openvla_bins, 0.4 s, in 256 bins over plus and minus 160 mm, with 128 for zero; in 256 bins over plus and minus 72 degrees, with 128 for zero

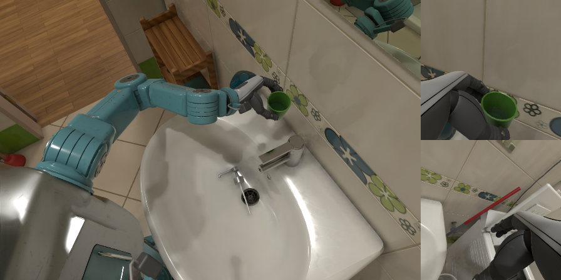R 32 281 381, 13 46 88, 95 20 -24, 96, tips 15 -12 123, 21 106 124, 4 106 125. L 171 -92 739, 79 40 46, -26 90 -35, 48, tips 15 -12 124, 21 -76 125, 4 -75 125. Camera 1712, -13 -46 -88

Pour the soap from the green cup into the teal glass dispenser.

128 128 128 128 128 128 255 128 128 128 128 128 128 128 128 128 90 74 168 131 121 121 88 128 128 128 128 128 128 128 128 128
